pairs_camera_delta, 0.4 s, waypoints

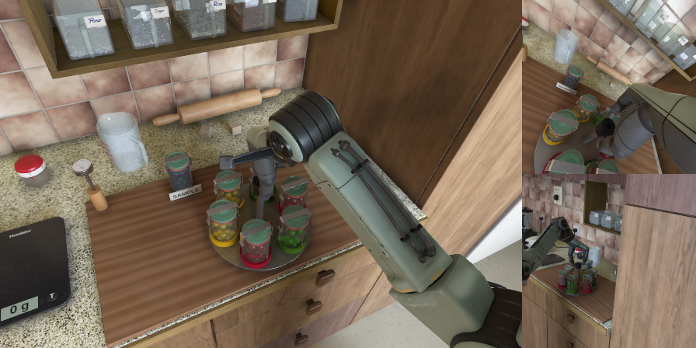R 1 14 666, -3 69 72, -21 -71 67, 25, tips 20 26 148, 20 88 150, 8 51 83, -13 51 73. Base. Camera 654, 4 -69 -73

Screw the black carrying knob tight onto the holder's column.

position x=+1 y=+0 z=+1 rotation rx=+1.3 ry=-22.1 rz=-23.5 grip=+1 thumb thumb_x=+0 thumb_y=+0 thumb_z=+0 index index_x=+0 index_y=-1 index_z=+0 middle middle_x=+0 middle_y=+1 middle_z=+6 ring ring_x=+0 ring_y=-2 ring_z=+7 | base forward=+1 left=+0 turn_left=+0.0
